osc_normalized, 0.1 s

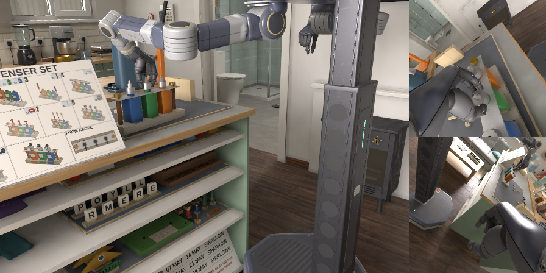R 270 -438 1094, 0 0 -100, -4 100 0, 18, tips 15 24 124, 15 70 126, 7 43 74, -10 40 66, -21 39 59. L 452 407 1040, 0 0 -100, -19 98 0, 28, tips 14 -24 124, 24 -67 126, 6 -66 126, -10 -43 56, -22 -42 51. Base. Camera -574 1143 1247, 67 -67 -32, -71 -70 -3

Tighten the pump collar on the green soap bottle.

[0.000, 0.000, 0.000, 0.000, 0.000, 0.000, 0.62, 0.000, 0.000, 0.000, 0.000, 0.000, 0.000, 0.000, 0.000, 0.000, 0.000, 0.000, 0.000, 0.000, 0.000, 0.000, 0.003, 0.001, 0.000, 0.000, 0.000, 0.294, 0.31, 0.000, 0.009, 0.001, 0.000, -0.010, 0.001, 0.000, -0.009, 0.001, 0.000, 0.000, 0.000, 0.000, 0.000, 0.000, 0.000, 0.000, 0.000]
